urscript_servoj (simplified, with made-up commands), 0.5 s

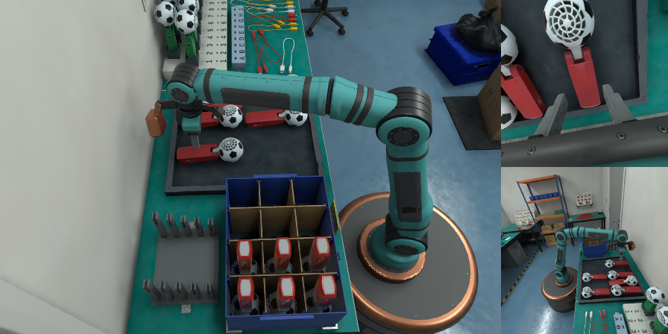R joints 12 15 81 0 84 -16, 795 -150 124, 0 0 -100, -7 100 0, 54. Base. Camera 596 548 1014, 2 -55 -83, -100 -4 0
servoj([0.2022, 0.2584, 1.4156, -0.0004, 1.4656, -0.2738])
rq_move(129)
set_base([0.000, 0.000, 0.0000])

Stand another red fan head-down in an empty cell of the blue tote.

servoj([0.2031, 0.2682, 1.5256, -0.0007, 1.3460, -0.2752])
set_base([0.000, 0.000, 0.0001])
